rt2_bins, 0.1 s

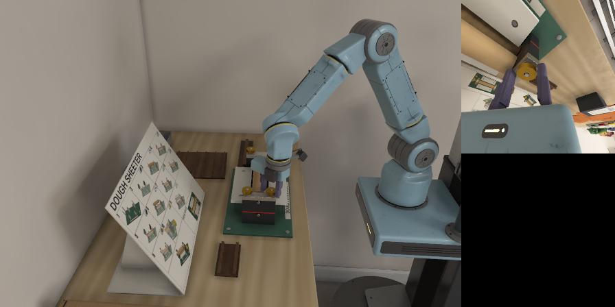R 480 200 126, 0 -1 -100, -83 56 -1, 38. Base. Camera 521 1126 783, 8 -86 -50, -100 -9 -1

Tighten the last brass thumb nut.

0 128 125 128 129 128 168 120 128 128 128
